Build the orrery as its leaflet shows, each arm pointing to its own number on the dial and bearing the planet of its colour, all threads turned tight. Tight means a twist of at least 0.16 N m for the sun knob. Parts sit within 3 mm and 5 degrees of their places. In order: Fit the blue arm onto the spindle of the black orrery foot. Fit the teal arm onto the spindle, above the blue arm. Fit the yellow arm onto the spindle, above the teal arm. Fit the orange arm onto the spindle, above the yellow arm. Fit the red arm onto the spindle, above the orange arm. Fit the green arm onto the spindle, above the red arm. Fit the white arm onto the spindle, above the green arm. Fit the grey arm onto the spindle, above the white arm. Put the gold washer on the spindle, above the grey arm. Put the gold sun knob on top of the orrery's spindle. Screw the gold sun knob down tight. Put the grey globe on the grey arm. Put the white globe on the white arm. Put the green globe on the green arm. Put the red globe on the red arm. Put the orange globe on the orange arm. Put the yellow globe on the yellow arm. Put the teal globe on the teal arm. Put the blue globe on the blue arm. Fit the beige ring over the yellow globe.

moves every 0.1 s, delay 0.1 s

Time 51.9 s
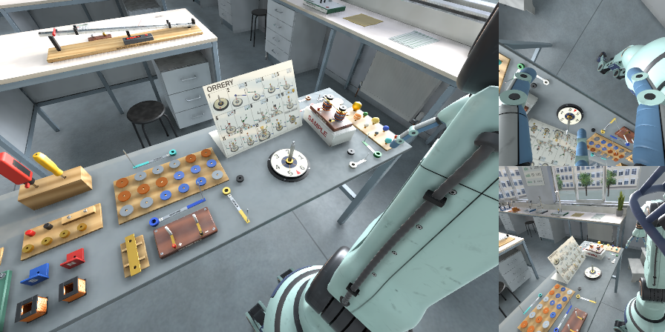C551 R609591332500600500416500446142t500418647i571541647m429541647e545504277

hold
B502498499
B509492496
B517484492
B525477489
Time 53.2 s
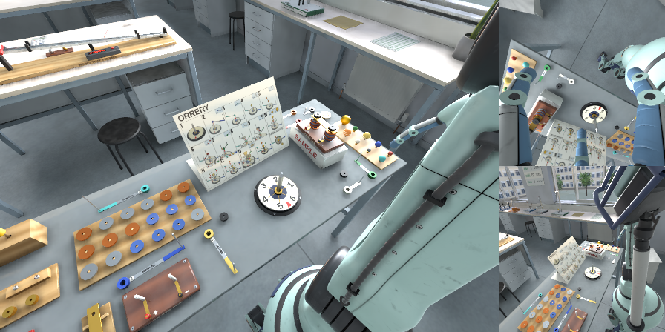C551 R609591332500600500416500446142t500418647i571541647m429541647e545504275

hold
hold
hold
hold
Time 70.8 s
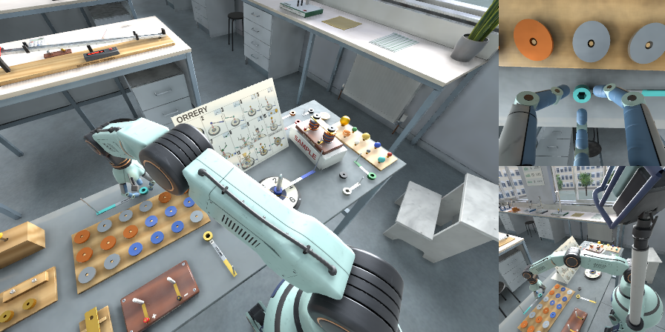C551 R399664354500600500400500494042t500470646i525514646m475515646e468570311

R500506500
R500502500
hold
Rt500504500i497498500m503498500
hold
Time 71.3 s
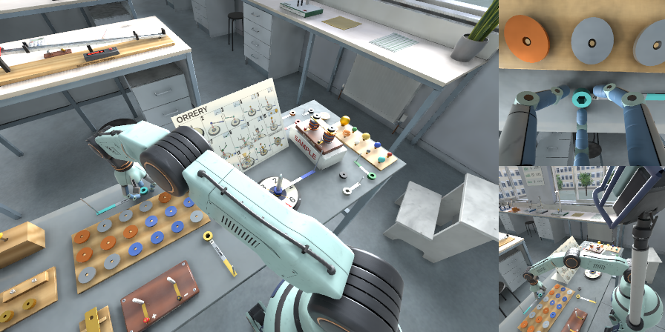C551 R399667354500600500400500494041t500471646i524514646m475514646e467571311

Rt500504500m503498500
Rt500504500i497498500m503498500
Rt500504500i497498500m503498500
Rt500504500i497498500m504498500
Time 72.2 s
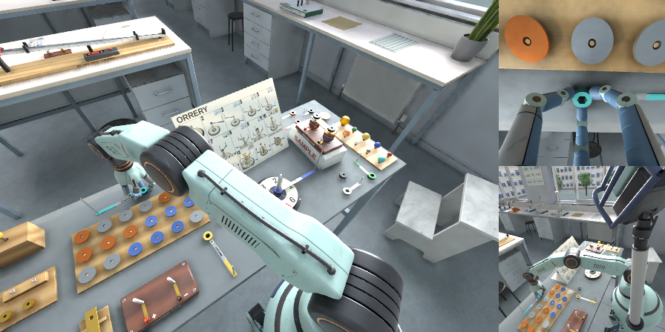C551 R399666354500600500400500494027t500479647i519511647m481511647e467571311

Rt500519491i477487486m523486486
Rm522488486
R500496500
R500491500
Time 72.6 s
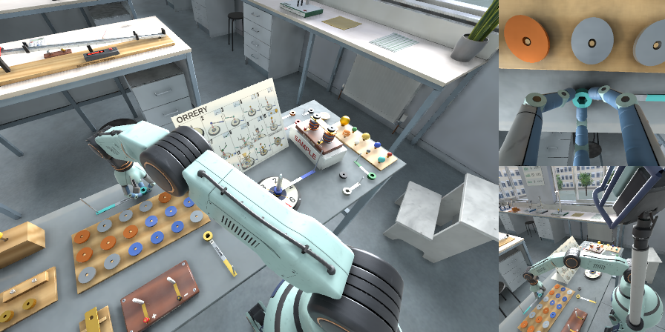C551 R399666354500600500400500494023t500481646i518510646m483510645e467571311

R500485500
R500481499
R500482500
R500485500
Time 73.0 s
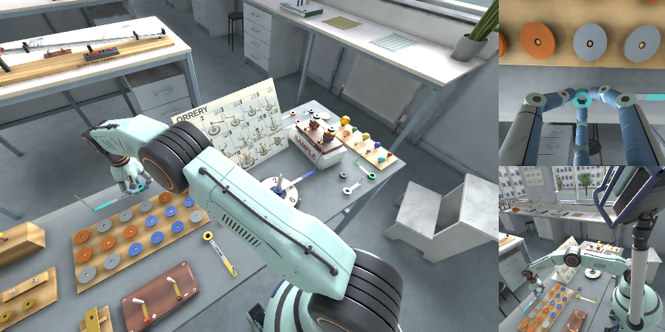C551 R399660354500600500400500494023t500481646i518510646m483510645e468568310

R500492500
hold
R500500500
hold
R501498500
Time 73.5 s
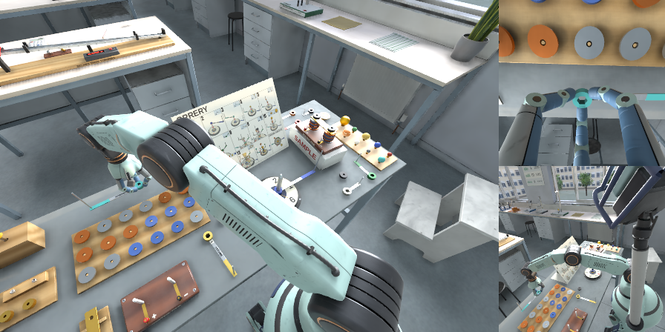C551 R399657354500600500400500494023t500481646i518510646m483510645e469566310

R504490500
R509480500
R522474499500498500500
R536471499500497500500
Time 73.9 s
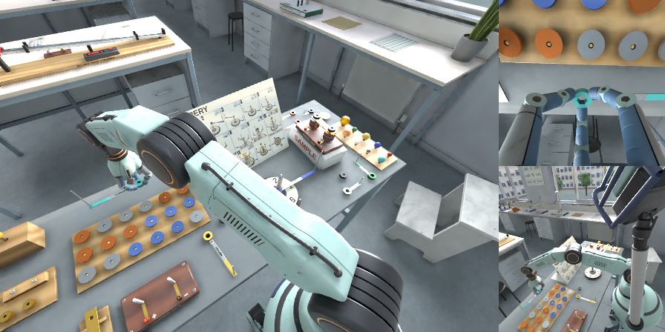C551 R401652354500600500400500494023t500481646i518510646m483510645e470561309

R548473499499496500500
R553477498499496499500
R555481498499496499500
R557484498499497499500
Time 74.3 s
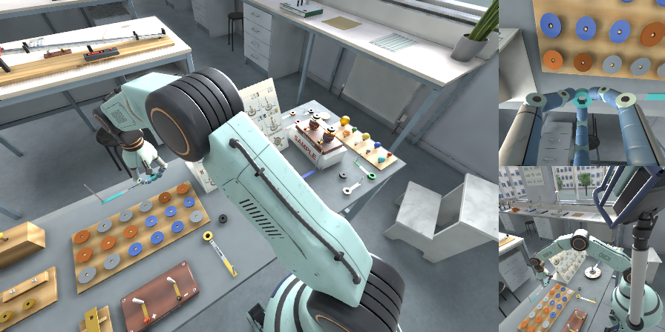C551 R419641354499600500401499489023t500481646i518510646m483510645e483540307

R557487498499497499500
R557488499499497499500
R557489499
R558490498499499499500m520487488
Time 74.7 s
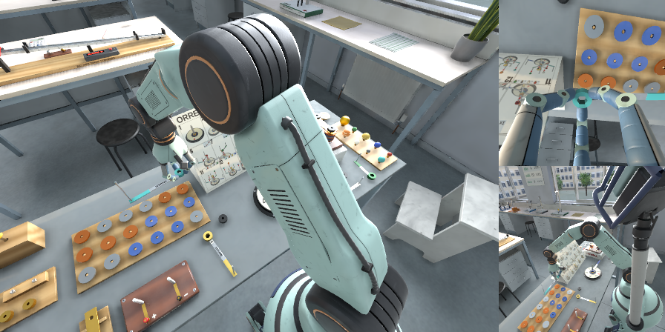C551 R444635353499600499401499484023t500481646i518510646m483510645e499525303

R558491498
R558492499
R558493499
R558493499499501498500
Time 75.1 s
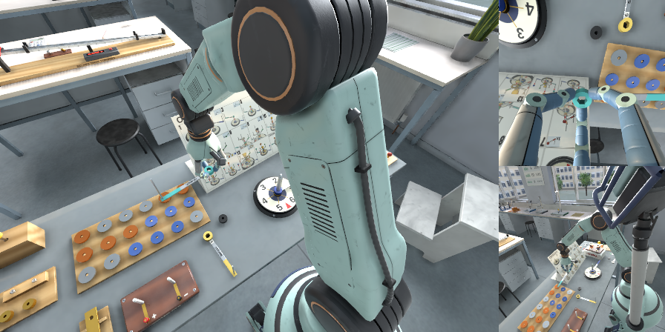C551 R470631352499600499401499483023t500481646i518510646m483510645e513516298

R558494498499503498500
R558494498500503499500
R558494499500504499500
R558495499499505498500
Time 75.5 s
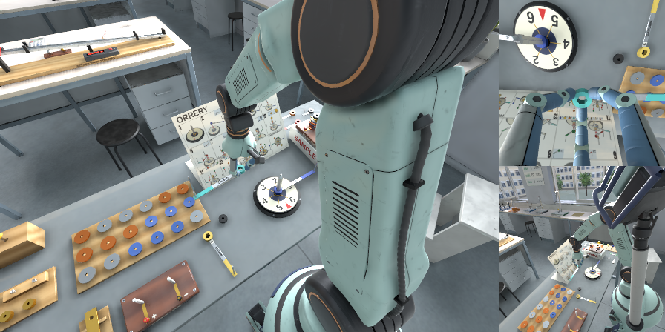C551 R495628351499600499401499486023t500481646i518510646m483510645e525510291

R553496499499505498500
R547497499499505499500
R537498499500504499500
R526499500500503499500
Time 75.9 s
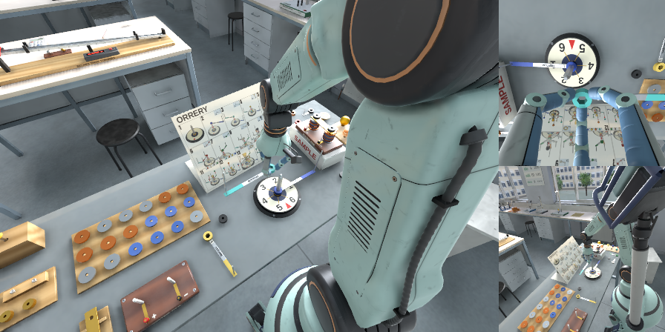C551 R520626350500600498400500494023t500481646i518510646m483510645e533507285

R512499501
hold
R500500500
R500500500500500499500
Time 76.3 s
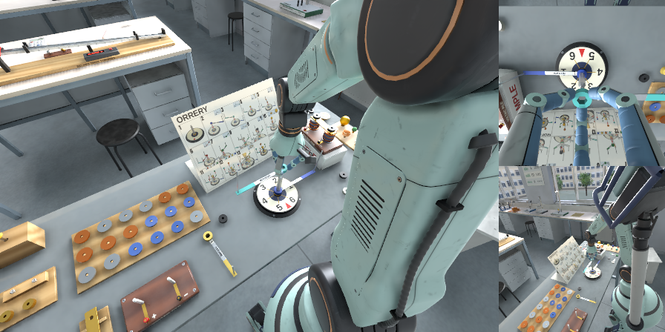C551 R525626350500600498400500496023t500481646i518510646m483510645e533507285

hold
hold
R500509501
R499518502
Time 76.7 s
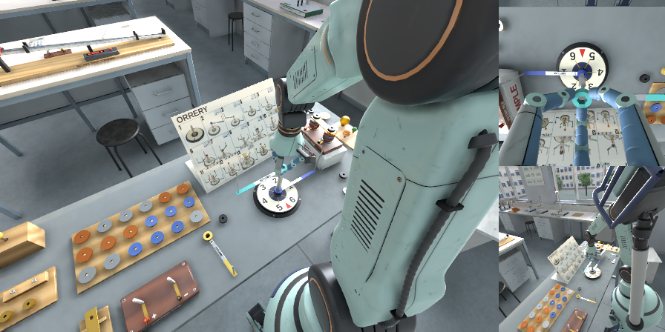C551 R525626350501600498400501496023t500481646i518510646m483510645e533507285

R499522502
R500521500
R500519499500499500500
R500519500
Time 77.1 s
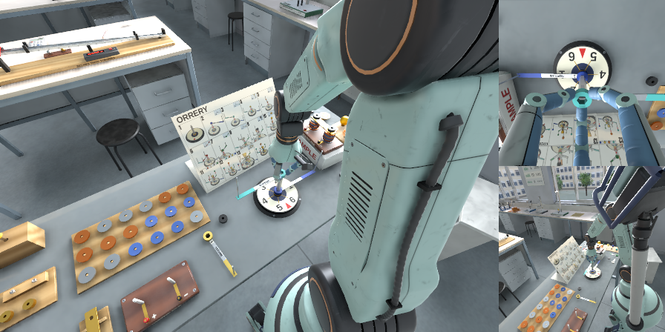C551 R525635350501600498400501496023t500481646i518510646m483510645e532509292

R500526500
R500533501
R499534501
R499530501
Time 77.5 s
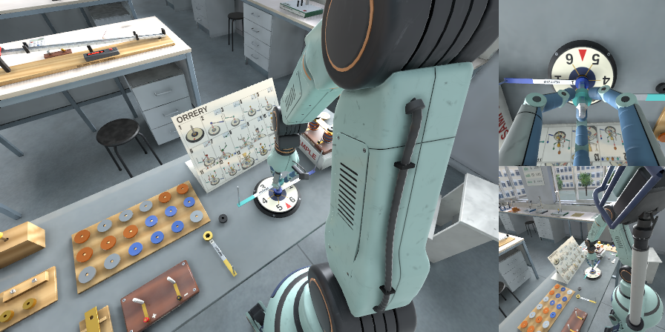C551 R525646350501600498400501495023t500481646i518509646m483510645e530513301

R500522501
R500515501
R499507501
hold
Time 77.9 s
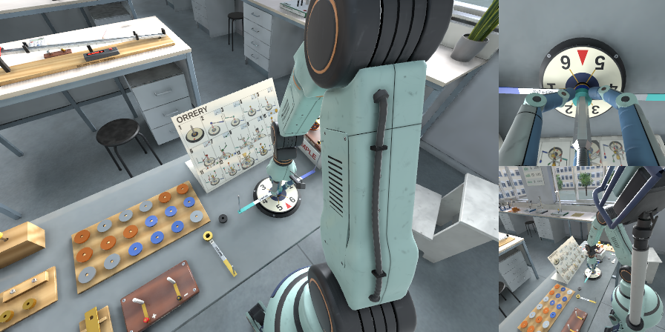C551 R525656350502600498400501495023t500481646i518509646m483510645e529518309

R500501501
hold
Rt500513494i482491491m516491492
Rt500505498i494497497m506497498
Rt500499500i501500500m499500500
Rt500497500i503501500m497501500
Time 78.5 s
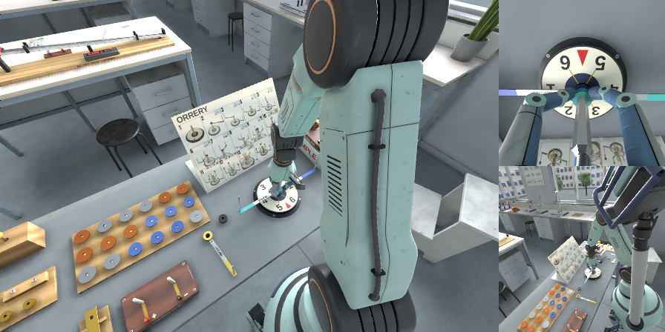C551 R525657350501600498400501495025t500479646i519510646m483510646e529518309

Rt500495500i504502500m495502500
Rt500493500i505504500m494504500
Ri505505501m495503501
Ri502503501
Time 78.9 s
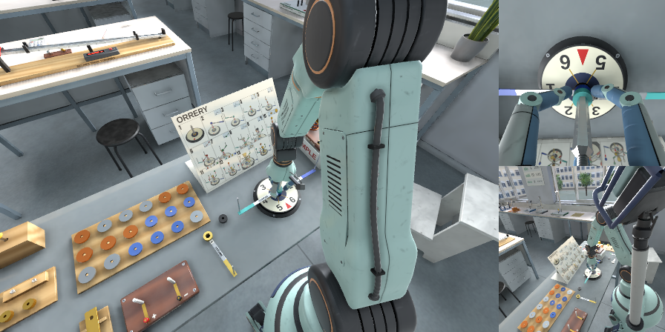C551 R525657350501600498400501495036t500473646i524512646m478513646e529518309

R500498500m498501501
R500489500
R500478500
R500466499
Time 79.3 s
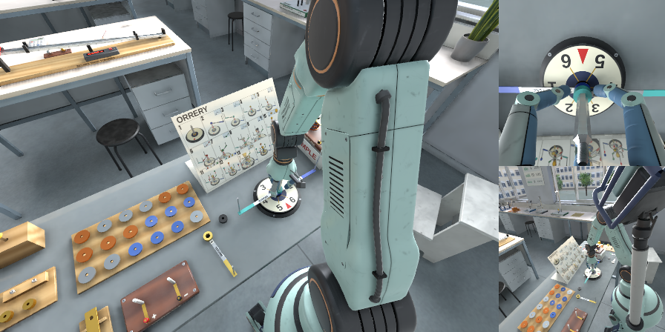C551 R525652350501600498400501495041t500471646i525515647m475514647e530515305

R500455499t500499501m499501500
R497450498499502500500i501500500
R492451495499504500500
R480459487500510500500
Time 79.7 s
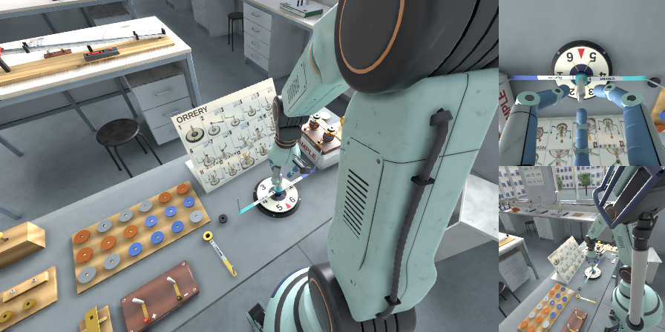C551 R524634350501600498400501497042t500470647i525515647m475515647e532509293

R468469479500515500500
R458479472500519500500
R454490469500521500500
R453499469500521500500
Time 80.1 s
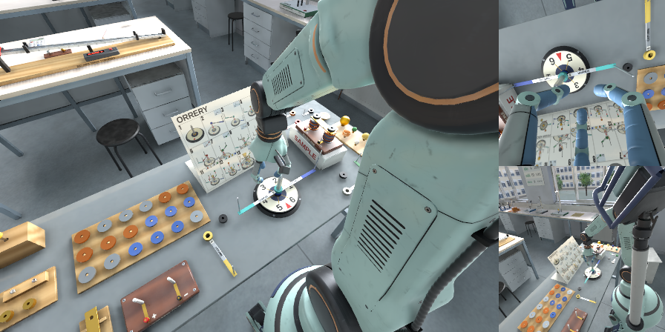C551 R506621338501600499403502525043t500470647i526515647m474515647e532504276

R453505469500520501500
R452511469500520502500
R453517469500520502500
R456523470500519501500
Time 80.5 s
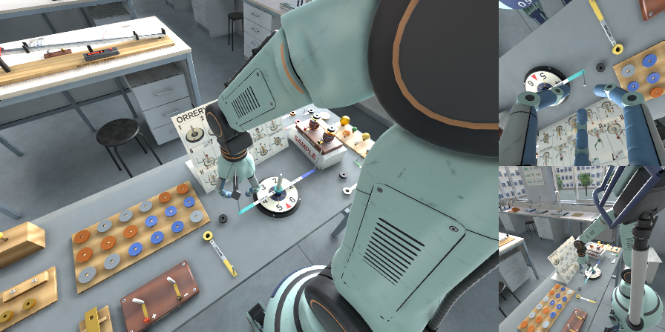C551 R489624327501600500413501550043t500470647i526515647m475515647e531504275

R458528472500518501500
R461535475500517502500
R466541478500515502500
R475544483500511502500
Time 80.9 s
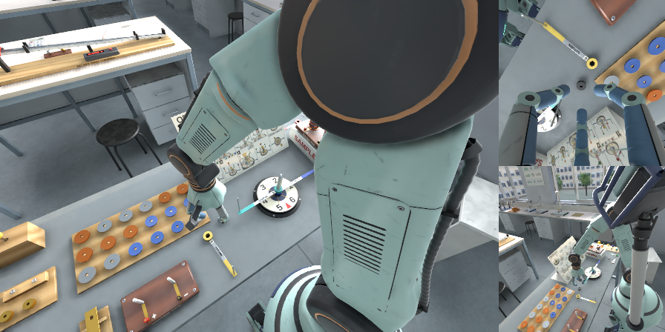C551 R471637315501600500429501571043t500470647i526515647m475515647e520508281

R483543489500508502500
R491535494
R497524497499501501500
R499512498
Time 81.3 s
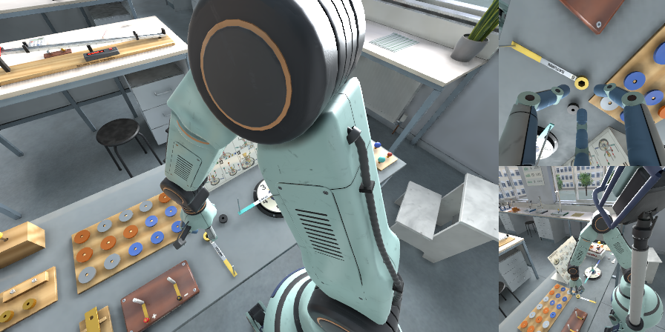C551 R465654311500600500437500577043t500470647i526515647m475515647e505515288

hold
R500501500
hold
hold
hold
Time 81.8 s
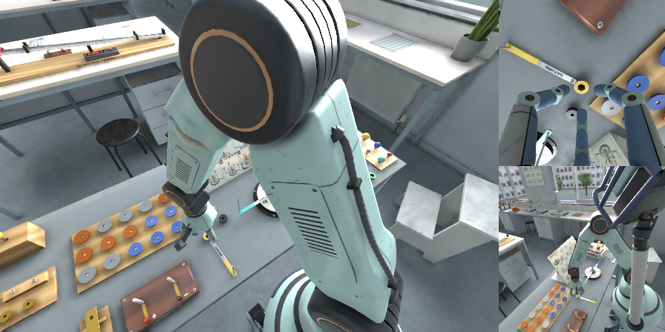C551 R465656311500600500437500577043t500470647i526515647m475515647e503517290

R500507500500501500500
R500514500
R500518500
R500518500
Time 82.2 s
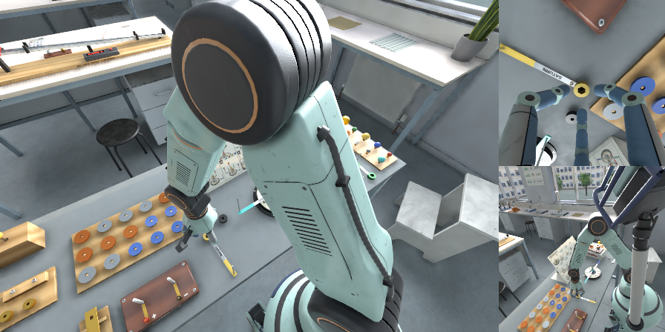C551 R465661311500600500438500578043t500470647i526515647m475515647e499520292

R500516500
R500511500
R500505500501501500500
hold
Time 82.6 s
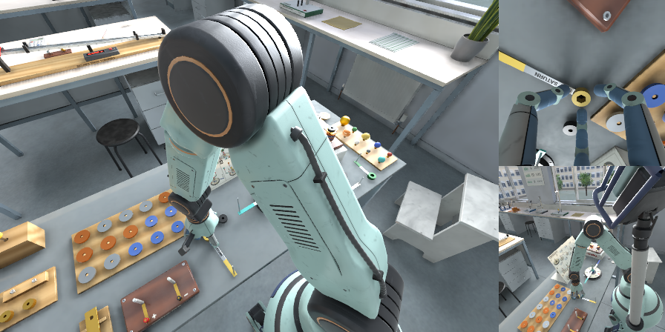C551 R465665311500600500438500578043t500471647i526515647m475515647e496522295

R500501500500500500500t500506500i495497500m505497500
hold
Rt500506500
Rt500506500i495497500m505497500
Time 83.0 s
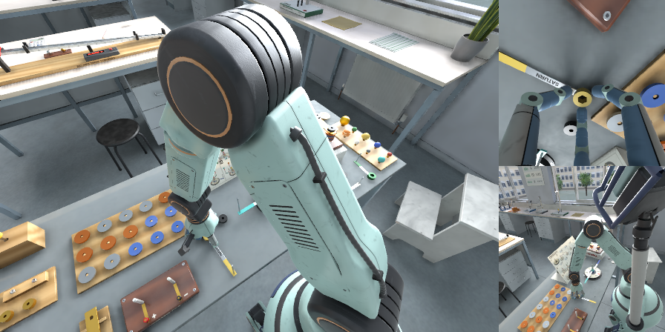C551 R465665311500600500438500578033t500476647i522512647m479512647e496523295

Rt500505500i495497500m505497500
Rt500505500i495497500m501499500
Rt500506499i499500499m500500499
Rt500503500
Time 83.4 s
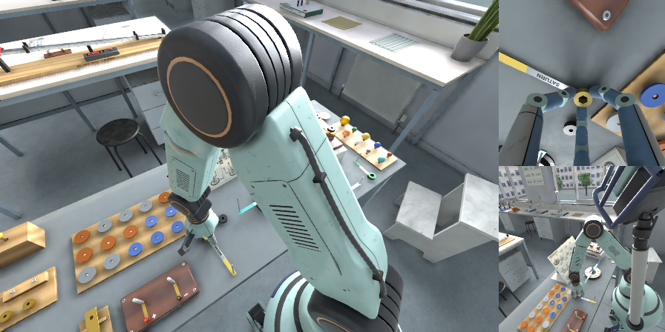C551 R465665311500600500438500578027t500481647i519511648m479512647e496523295

Rt500507497i488494495m512493495
Rt500512494i479488489m522488489
Rt500517490i473484484m528484484
Ri474486484m527486484
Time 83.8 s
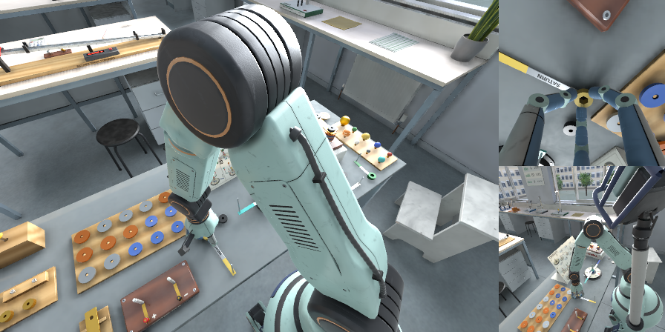C551 R465666311500600500438500578023t500483646i518509646m481510646e496523295

R501498500
R501494500i474488485
R500488500m526487485
R500483500
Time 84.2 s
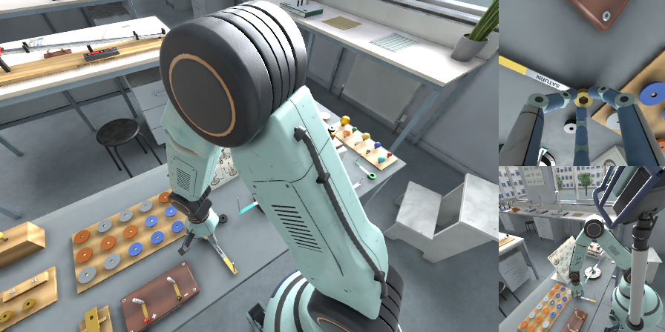C551 R465664311500600500438500578023t500483645i518509646m481510646e496522294

R500481500
R500483500
R500489500
R500495500i473489485
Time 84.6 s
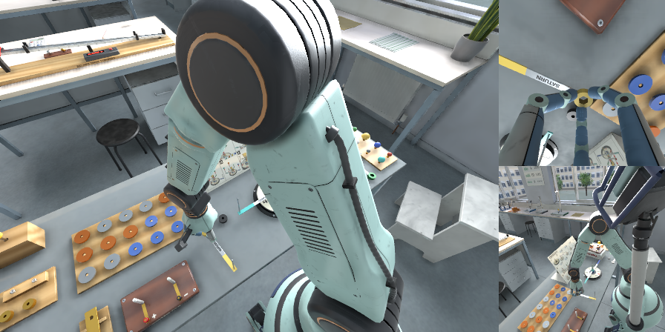C551 R465656311500600500438500578023t500483645i518509646m481510646e502517291

hold
hold
R503489500500499500500
R509477499500498500500
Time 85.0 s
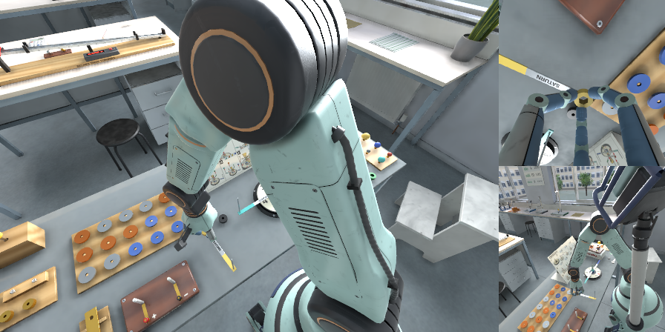C551 R466655311500600500438500578023t500484645i518509646m481510646e503517290

R523469498500496500500
R537466499500493500500
R548469502500491500500t500516492i473489484m527488485
R554473505500491499500
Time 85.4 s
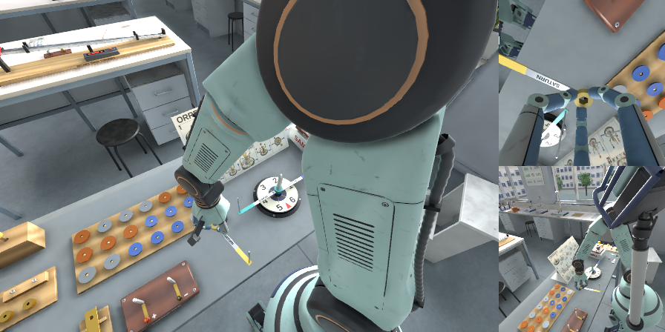C551 R480640311499600500430499572023t500484645i518510646m481510646e522507280

R556477511500493499500
R555480518500494499500
R553483527500495499500
R548486534500496499500t500508496i487491492m513491491
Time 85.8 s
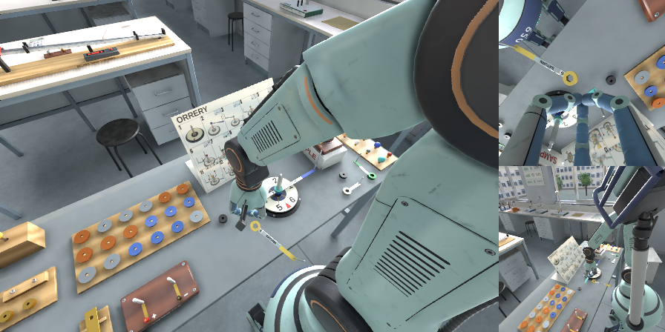C551 R501632317498600500424498565000t500493641i505504640m494504641e534503270

R544488542500495498500
R536491542501494498500t500494506i506503507m495503506
R520496526t500495505i505503506m495503506
R506499508t500498504i503502505m497502505
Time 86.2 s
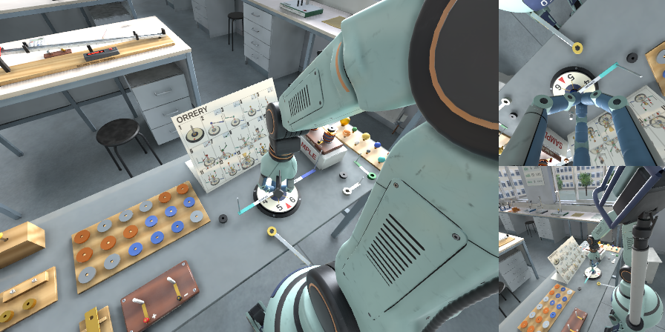C551 R518627333497600500420498559002t500490644i507504644m492504644e535503271

Rt500503501i498499501m502499501
Rt500505500i496497500m504498500
R500500500500500500500t500505500i495497500m505497500
Rt500505500m504498500
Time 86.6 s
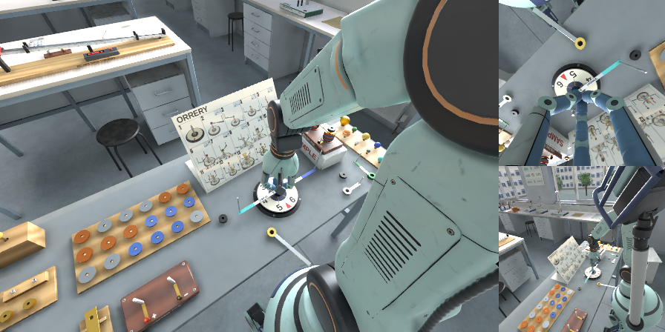C551 R518627333498600501419498559001t500492647i507504647m492505647e535504272

Rt500502499i498498499m502499499 B496503500
Rt500506497i493496496m506496496 B488510500
Ri493495496m507496496 B479517501
Rm506496497 B471524501
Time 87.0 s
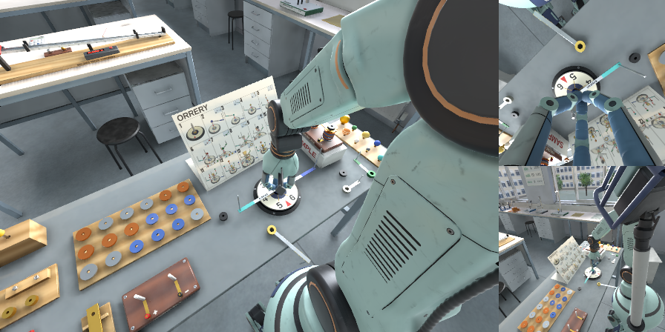C551 R518627333498600500419499559000t500493647i506504647m493504647e535504271

B466529501
B463531501
B461532501
B463531501
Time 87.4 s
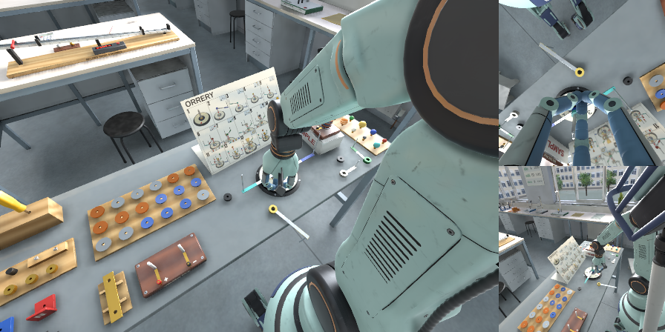C551 R518627333499600501419498559000t500493647i506504648m493504647e535504272

Ri494496497 B466528501
Rm506497497 B472523501
B479517500
Ri494497496 B487511500
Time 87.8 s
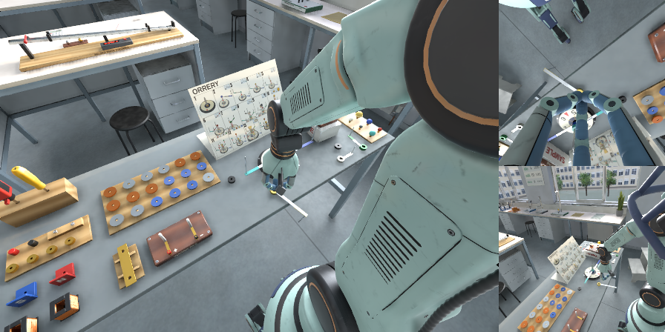C550 R518627334499600501419498559000t500493647i506504648m493504647e535504273

Rt500505497
hold
Rt500504498
hold
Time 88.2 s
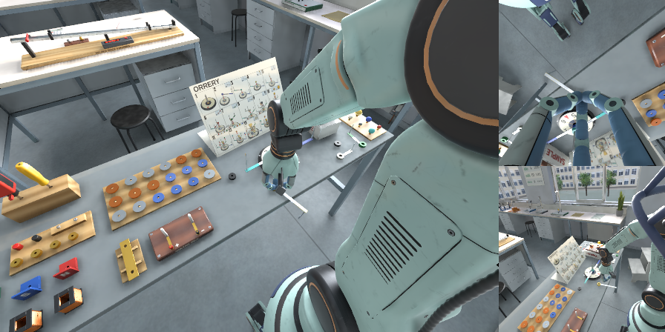C551 R518627333498600501419498559000t500493647i506504647m493504647e535504271

Rt500504498
hold
hold
R501505505500507501500
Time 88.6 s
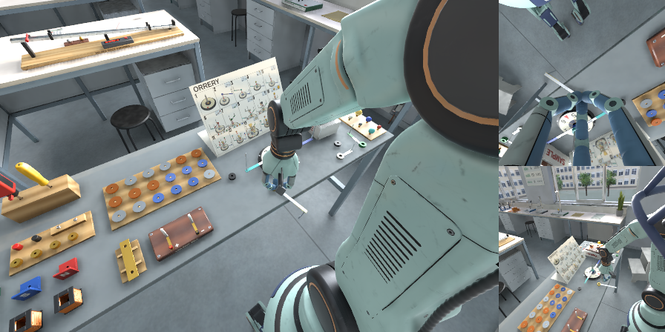C551 R518627333498600501419498559000t500493647i506504647m493504647e535504272

R501511509501515501500t500500499i498499498m502499498
R502518515501523502500t500489500i509505500m492504500
R503523520501530503500t500480500i518511500m483510500
R504527523501535504500t500479500i519511500m482510500
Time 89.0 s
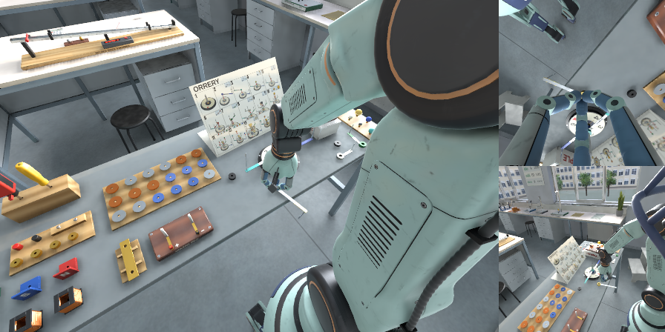C551 R519634340496600502444496582014t500483647i512508647m487507647e533506282

R504529525501538505500
R504530525501538505500
R504530526501538506500
R504528524500536506500t500501500i500499500
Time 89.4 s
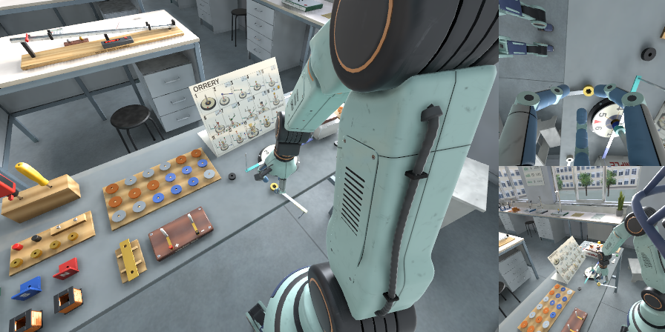C551 R521647351491599506498494600043t500470647i526515647m475514647e531512299

R503524520500531505500t500501500i500499500
R502517515500523504500
R501511510500515503500
R501506505500507501500
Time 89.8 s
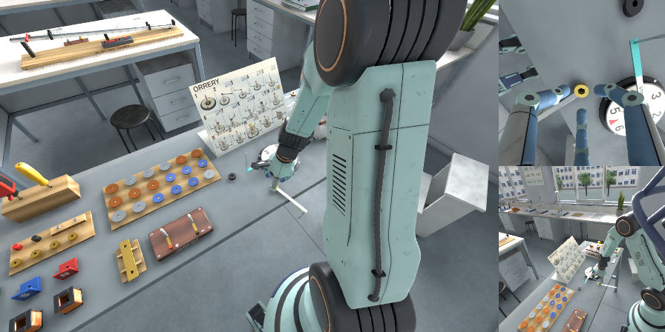C551 R522655358488599509533496594043t500471647i526515647m474514647e532517308

hold
hold
hold
R501507500502501499500
R501515500503501497500
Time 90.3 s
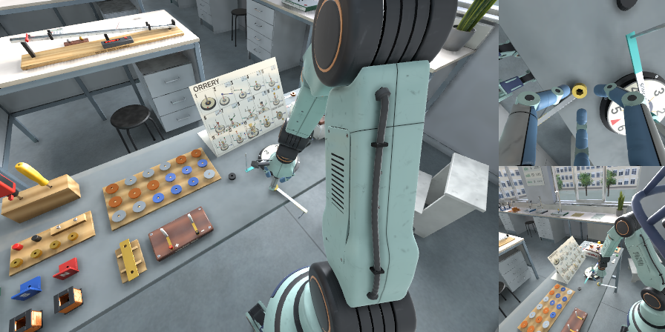C551 R522656358488599509536496593043t500471647i526515647m474514647e532518310

R501518500502501497500
R501517500
R501514500501500499500
R500510500
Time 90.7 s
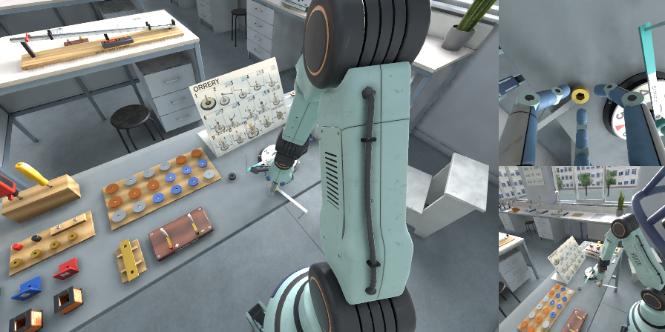C551 R523663358491599512538492592043t500471647i526515647m474514647e530522315

R500505500
hold
Rt500504500i495498500m504498500
hold
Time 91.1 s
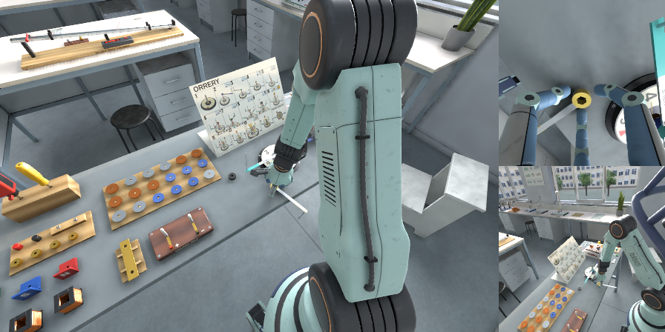C551 R523666358492599512538491592042t500471646i526515647m474514647e530523317

Ri495498500m504498500
Rt500504500i495497500m504498500
Ri496497500m504498500
Rt500504501i495497500m504498500
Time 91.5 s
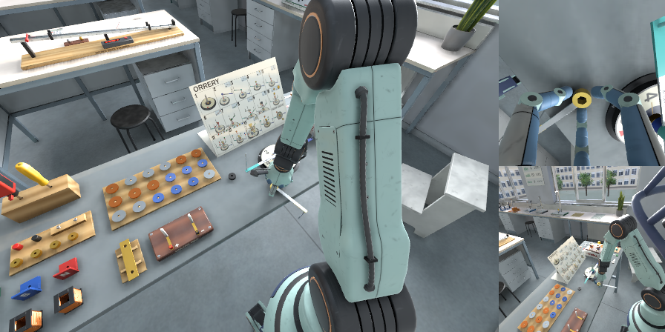C551 R523666358492599512538491592031t500476646i520512647m479512647e530523317

Rt500504501i495497500m504498500
Ri499500500m501500500
Rt500506497i491495495m509495496
Rt500513493i482489489m518489490
